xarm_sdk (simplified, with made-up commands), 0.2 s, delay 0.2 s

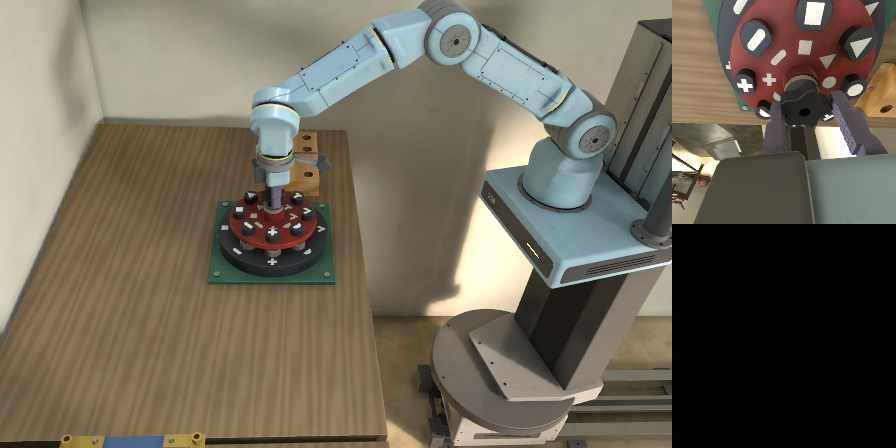R 703 -30 129, 0 0 -100, 1 -100 0, 46. Camera 926 880 880, -28 -71 -65, -95 31 7
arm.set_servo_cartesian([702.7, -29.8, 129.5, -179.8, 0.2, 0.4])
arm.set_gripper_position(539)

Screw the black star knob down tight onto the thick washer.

arm.set_servo_cartesian([718.1, -39.8, 130.4, -180.3, 0.0, -53.5])
arm.set_gripper_position(431)
